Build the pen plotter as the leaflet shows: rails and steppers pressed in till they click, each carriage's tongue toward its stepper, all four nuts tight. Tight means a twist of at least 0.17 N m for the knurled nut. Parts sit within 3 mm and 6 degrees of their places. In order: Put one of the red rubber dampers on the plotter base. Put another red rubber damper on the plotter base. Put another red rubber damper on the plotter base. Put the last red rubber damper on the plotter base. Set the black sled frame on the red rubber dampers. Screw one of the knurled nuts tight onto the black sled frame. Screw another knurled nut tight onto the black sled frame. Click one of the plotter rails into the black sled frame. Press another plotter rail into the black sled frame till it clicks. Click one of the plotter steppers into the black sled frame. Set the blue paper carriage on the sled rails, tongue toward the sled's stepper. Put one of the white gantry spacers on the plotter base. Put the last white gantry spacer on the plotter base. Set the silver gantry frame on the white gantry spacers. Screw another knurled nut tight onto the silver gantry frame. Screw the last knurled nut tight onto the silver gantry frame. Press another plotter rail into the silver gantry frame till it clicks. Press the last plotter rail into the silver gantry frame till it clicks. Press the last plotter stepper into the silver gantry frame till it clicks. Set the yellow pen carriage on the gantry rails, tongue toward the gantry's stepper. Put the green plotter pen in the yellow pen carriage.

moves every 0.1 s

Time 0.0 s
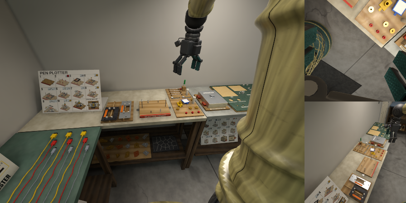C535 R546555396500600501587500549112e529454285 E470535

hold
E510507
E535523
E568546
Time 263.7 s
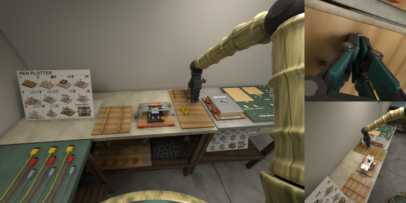C539 R579630416507596472507471405002e589504337 E497539

hold
hold
R498491499
R492482497e499490493
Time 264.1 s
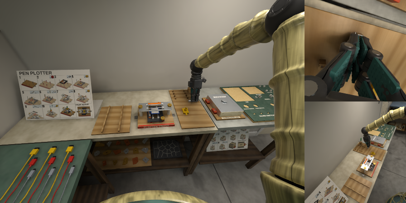C539 R578628416507596472507471404002e588504336 E497539

R475473491e491483489
R458470484e481477487
R444472480e473475487
R437477477e470477488
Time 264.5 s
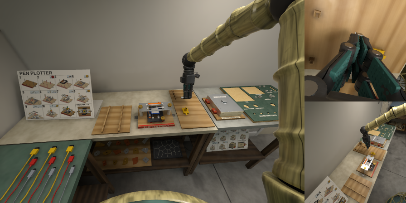C539 R559616410507596472507472404002e581494331 E497539

R437482476e469481489
R436483477e469483490
R436484477e469485490
R438486477e469487491
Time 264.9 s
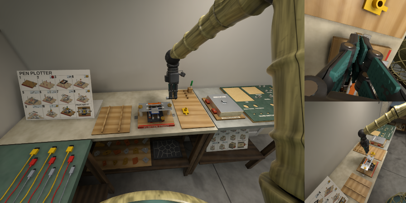C539 R531609400507596472507472404002e567486326 E497539

R440488478e469490491
R445491480e471493493
R454497483e476496496
R465503487e482500500
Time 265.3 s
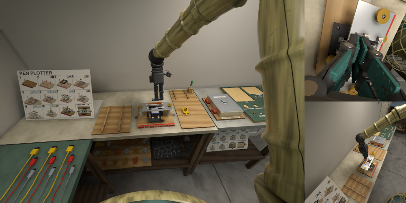C539 R510607392507596472507471404002e554482322 E497539

R480510493e490504504
R494513498e496506506
R500509500e500504504
Re500501502
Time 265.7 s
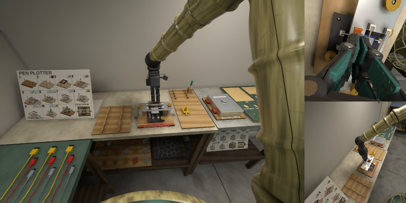C539 R506611391507596471507471405002e551484324 E497539

hold
hold
hold
R500501500
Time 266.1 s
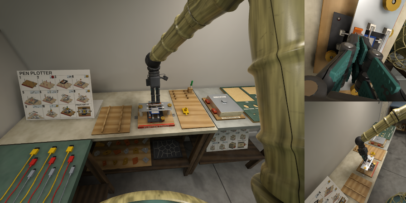C539 R506611391507596471507471405002e551484324 E497539

R499503500
R499504500
R500504500
R500505500
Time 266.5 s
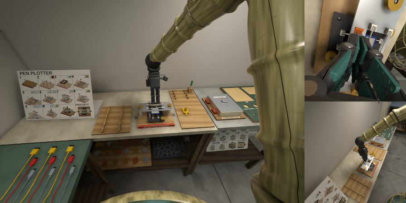C539 R506612391506596471507471405002e551484325 E497539

R500505500500501499500
hold
hold
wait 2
R500500500
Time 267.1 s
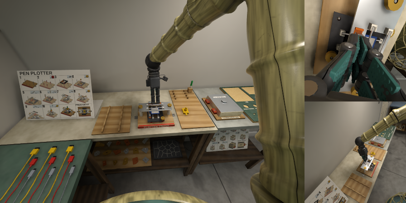C539 R506612391506596471507471405002e551484325 E497539

R500496500
R500496500
hold
R500499500
